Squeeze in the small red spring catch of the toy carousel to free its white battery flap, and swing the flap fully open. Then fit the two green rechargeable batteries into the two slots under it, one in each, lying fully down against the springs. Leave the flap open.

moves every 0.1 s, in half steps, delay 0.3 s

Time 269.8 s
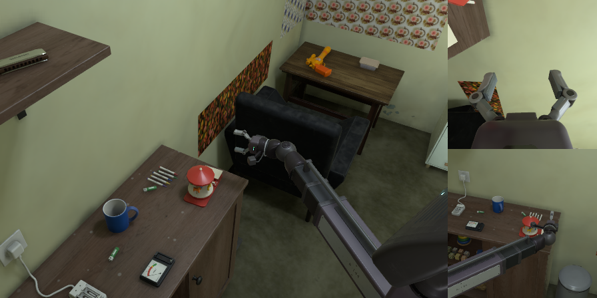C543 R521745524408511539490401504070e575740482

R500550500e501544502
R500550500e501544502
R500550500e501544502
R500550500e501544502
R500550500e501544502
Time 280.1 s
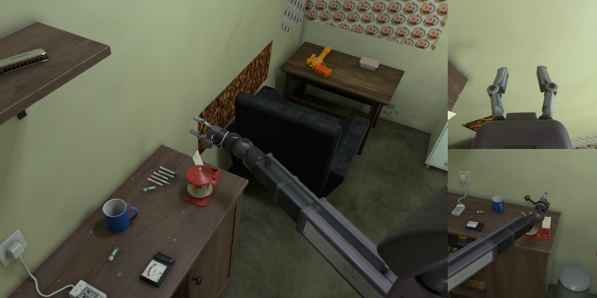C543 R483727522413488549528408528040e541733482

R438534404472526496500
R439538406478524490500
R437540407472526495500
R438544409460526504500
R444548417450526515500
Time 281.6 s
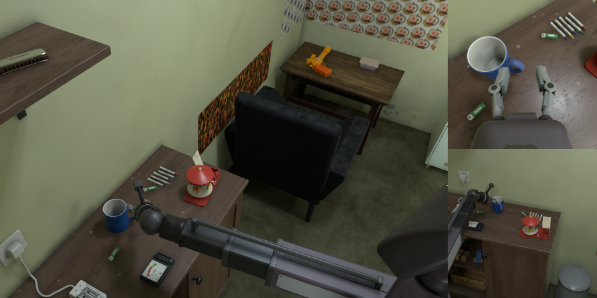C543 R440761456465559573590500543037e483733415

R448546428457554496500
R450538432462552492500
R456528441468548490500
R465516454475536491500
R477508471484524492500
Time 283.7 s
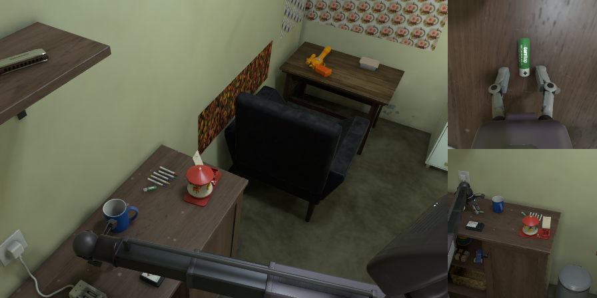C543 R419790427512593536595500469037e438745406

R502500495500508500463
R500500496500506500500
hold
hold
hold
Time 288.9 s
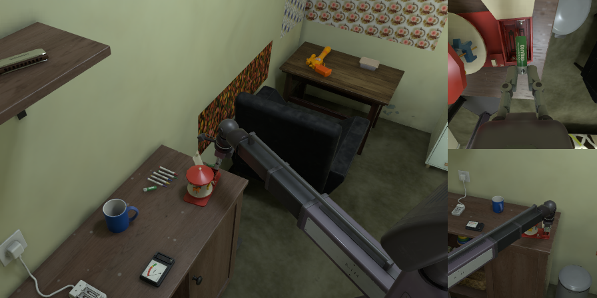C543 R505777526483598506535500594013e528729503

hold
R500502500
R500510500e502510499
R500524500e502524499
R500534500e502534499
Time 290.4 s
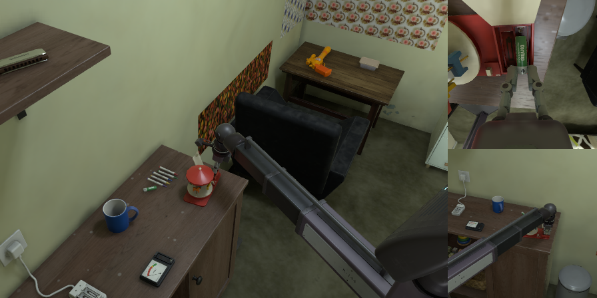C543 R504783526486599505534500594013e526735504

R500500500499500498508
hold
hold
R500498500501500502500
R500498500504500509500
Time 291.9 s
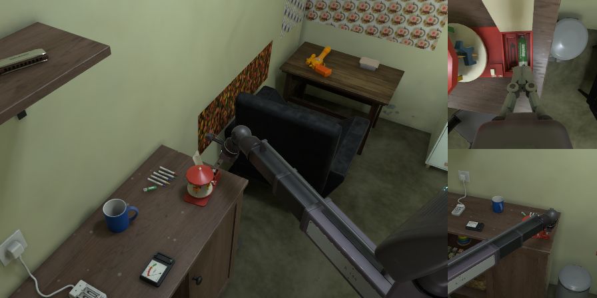C543 R505778527454588510531506595000e540735501

R508464503499500533500
R505470502498500527500
R503480501500500520500
R503490501
R500496500
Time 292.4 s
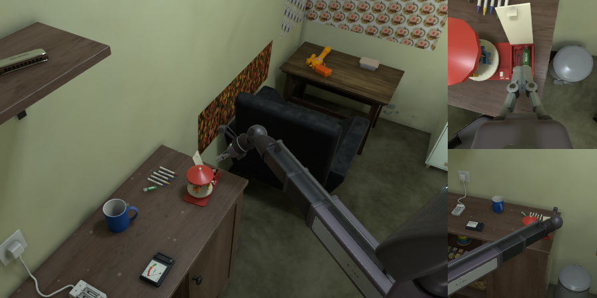C543 R507769527430571509528516595000e552735501

hold
hold
R500502500
R500510500e501512502
R500526500e501528502
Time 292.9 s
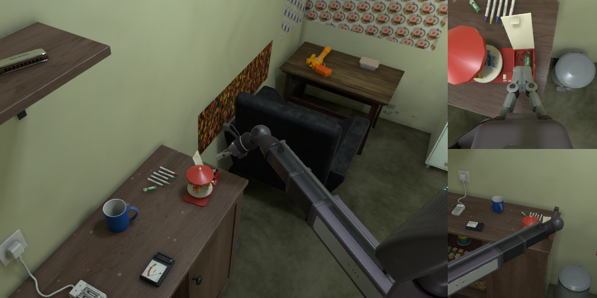C543 R508767527426566509527517595000e555735501

R500544500e498540501
R500552500e498544501
R500550500e498546501
R500542500e503544501
R500528500e503530501
hold
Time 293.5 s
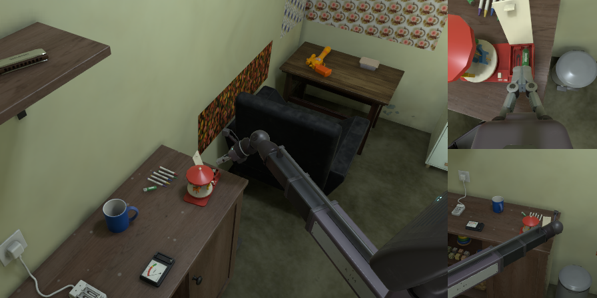C543 R508775527426567509527517595000e555743501

hold
hold
hold
R499506503498500496500
R497512503498500490500
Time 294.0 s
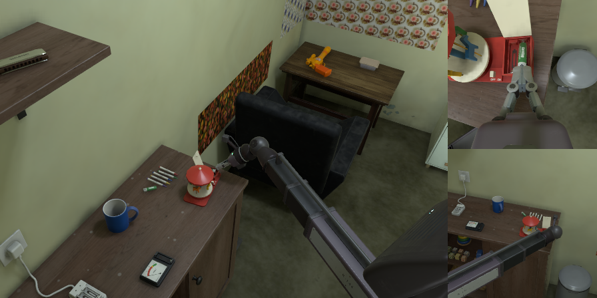C543 R508781527426566509527517595000e555749501

R496514502497500488500
R498512501496500491500
R500510500497500493500
R500508500497502493500
R498508501498510494500
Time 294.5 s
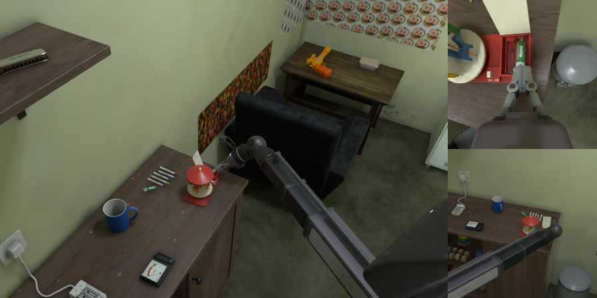C543 R507784528430571508528517594000e553749502

R494506502500520496500
R493506503501528497500
R491506504501532497500
R491506504501530497500
R491504504501528497500
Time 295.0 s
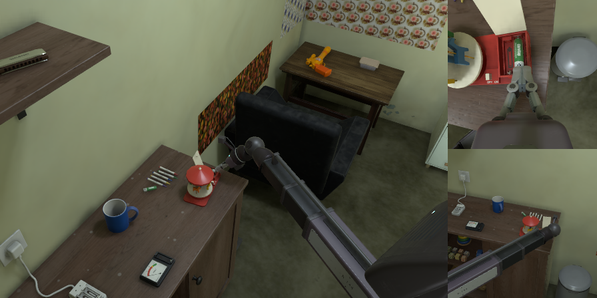C543 R507784528433573514538517591000e551749501

R490504502503528497500
R490504502507524495500
R490504502511518491500
R493504503516514487500
R494502500518508486500
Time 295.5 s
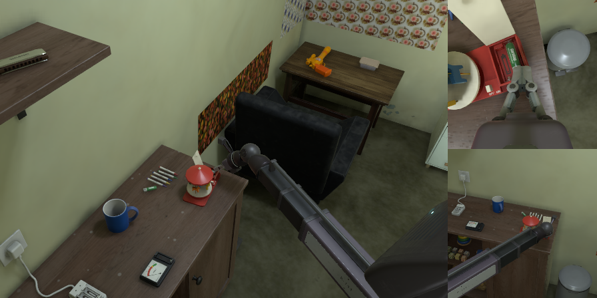C543 R506785528441574533561514578000e548749492

R494502500515504485500
R496502502509502490500
hold
hold
hold
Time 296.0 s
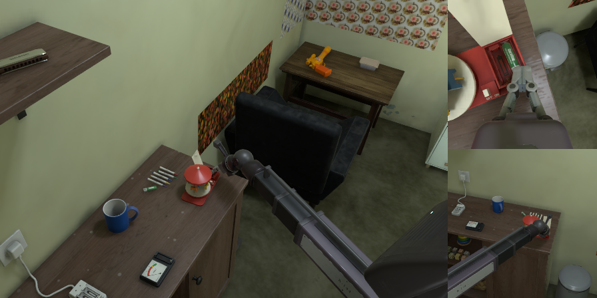C543 R505785527453574548568495573000e542749484

R497494503e499492503
R497480503e499478503
R499464503e499464503
R500450500e504458498
R500440500e505454496
R500442500e505454496
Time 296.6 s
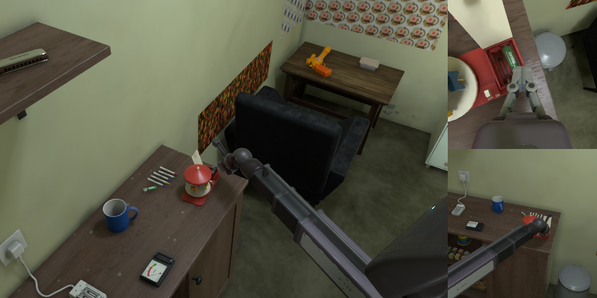C543 R504782528454574549568495573000e541747484

R502446499e504456498
R500448500e502456499
R500446500e502456499
R500448500e502456499
R500448500e500456500
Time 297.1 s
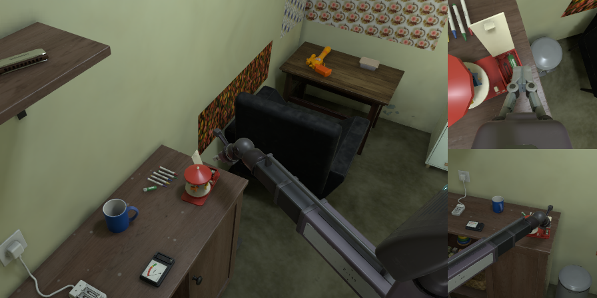C543 R505768528453573550568495573000e542732484

R500454500e499456503
R500468500e497462503
R500484500e499482503
hold
hold
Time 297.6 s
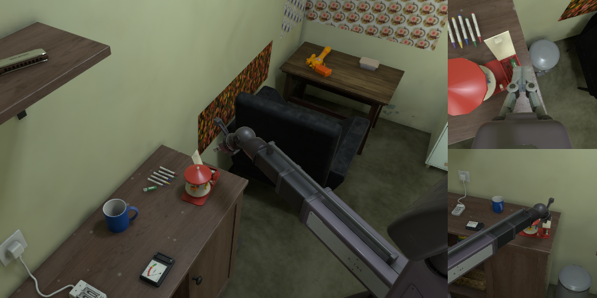C543 R505757528453574549568495573000e542722484

R475506502498490494510
R447512503495480489515
R414520508495470483500
R392522506493462477522
R381522500492456475500
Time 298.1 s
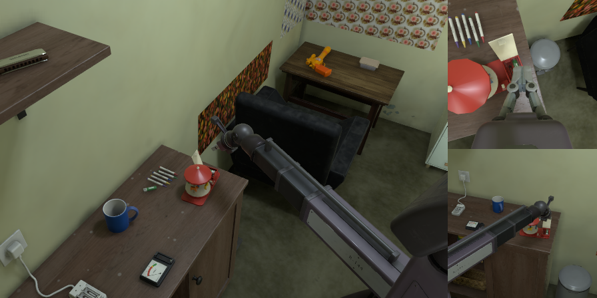C543 R501757528453576546564494576000e540720485

R380520492491454478512
R384520477491452480500
R388518460491450480507
R395516442491450480500
R402512431490450482500
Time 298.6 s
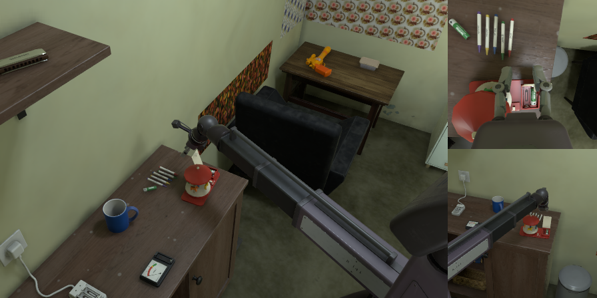C543 R468763526458588521525490596035e506720498

R413508428489452485500
R424506432490454487500
R443504448494464490500
R462502466496478495500
R482500484497490497500
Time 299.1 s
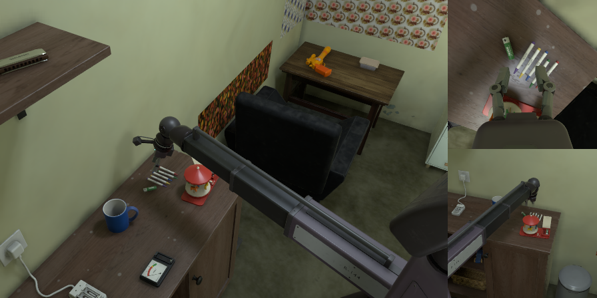C543 R445766510468595498483496598036e482720496

R495498493497496499500
R500498500
hold
hold
hold
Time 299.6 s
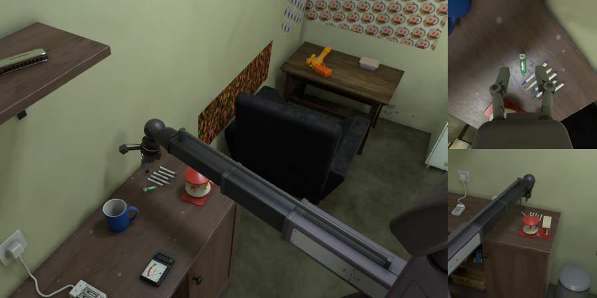C543 R438767504473596490468500595036e471720493

R500504500
R500516500e501516497
R500532500e501532497
R500546500e499542498
R500556500e497546497
R500558500e497546497
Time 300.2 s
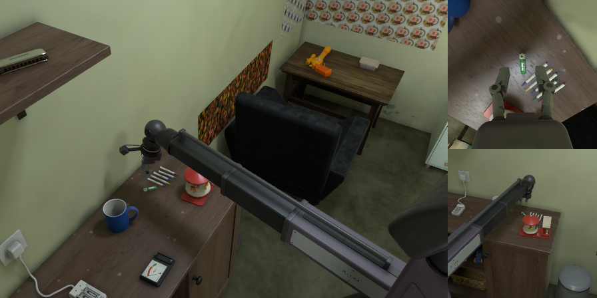C543 R438769504472596490468500595036e471721493

R500556500e497544499
R500554500e500544500
R500554500e500544500
R500548500e503544501
R500532500e504534500
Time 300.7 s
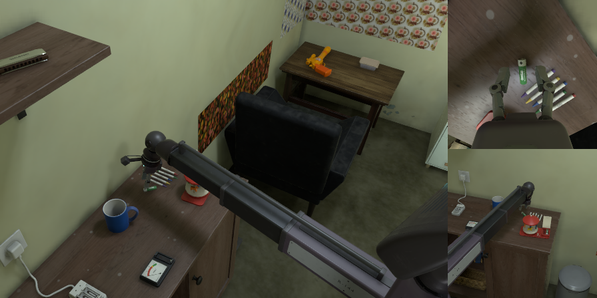C543 R438783504473596491468500595036e471736493

hold
hold
hold
hold
R504500500500498500488
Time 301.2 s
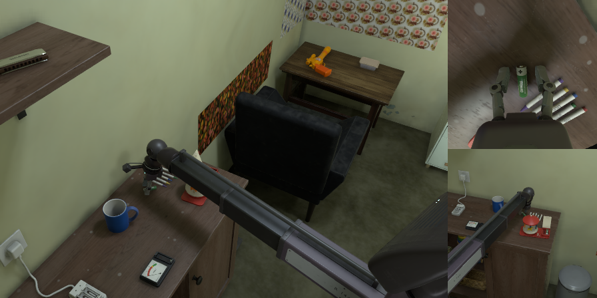C543 R438789504472596490468500595036e471743493

R507500501500496500464
hold
hold
hold
hold
hold
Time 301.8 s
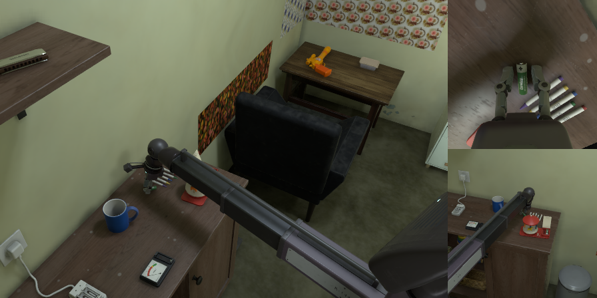C543 R439789504473596490466500594020e472743494

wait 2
R500498500
R500486500e501486497
R502470499e501470497
R502454499e504460498
R500444500e504456500
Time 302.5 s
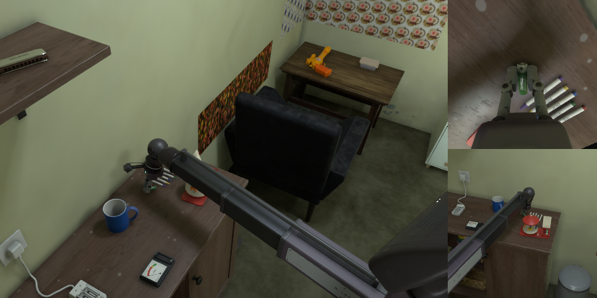C543 R439789504473596490466500594013e472742493

R500442500e504454500
R500444500e504456498
R500444500e502456499
R500444500e502456499
R500444500e502456499
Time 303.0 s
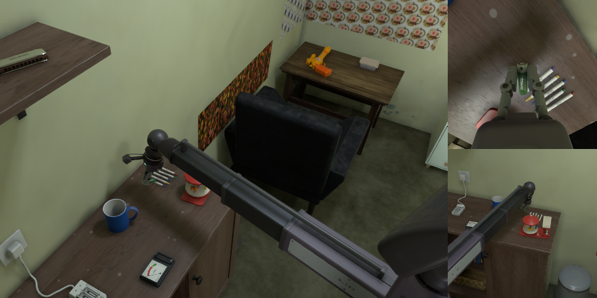C543 R439777504471595490466500594013e472732494

R500444500e502456499
R500450500e499456498
R500464500e497462497
R500482500e497482497
hold
